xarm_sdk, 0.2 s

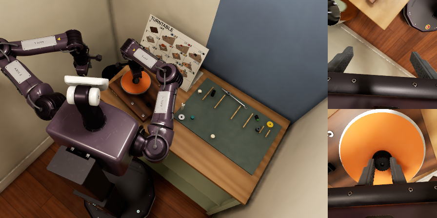R 515 81 117, 0 0 -100, 76 65 0, 28. L 384 302 188, 0 0 -100, -94 -34 0, 110. Base. Camera -206 -314 1293, 45 13 -88, 38 -92 6
right.set_servo_cartesian([514.9, 80.9, 117.3, 179.8, -0.2, 130.3])
right.set_gripper_position(217)
left.set_servo_cartesian([384.2, 301.8, 187.9, -180.0, -0.1, -69.9])
left.set_gripper_position(850)
base.move(0.0, 0.0, 0.0)

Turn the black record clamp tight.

right.set_servo_cartesian([514.4, 81.8, 117.6, 179.9, -0.2, 102.8])
right.set_gripper_position(179)
left.set_servo_cartesian([384.1, 302.0, 188.1, -180.0, -0.1, -69.9])
base.move(0.0, -0.1, 0.0)
